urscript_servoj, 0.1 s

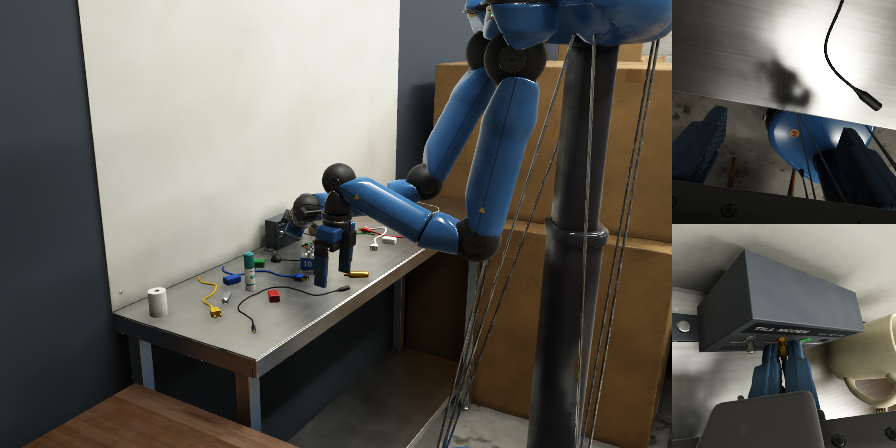R joints -11 19 66 -58 -77 29, 609 -301 52, 33 -78 -53, -29 -61 73, 8. L joints -15 2 113 1 -110 170, 438 120 81, 7 -3 -100, -42 -91 0, 94. Torso joints 802. Base. Camera 276 1482 606, 11 -95 -28, -99 -11 0
servoj([-0.1932, 0.3268, 1.1557, -1.0208, -1.3514, 0.4979]) # right
rq_move(233) # right
servoj([-0.2537, 0.0355, 1.9661, 0.0140, -1.9270, 2.9648]) # left
rq_move(0) # left
set_torso([0.802])
set_base([0.000, 0.000, 0.0000])

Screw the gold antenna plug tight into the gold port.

servoj([-0.1902, 0.3250, 1.1616, -1.0033, -1.3496, 0.4923]) # right
rq_move(254) # right
servoj([-0.2511, 0.0360, 1.9648, 0.0154, -1.9268, 2.9629]) # left
set_base([0.000, 0.000, 0.0007])
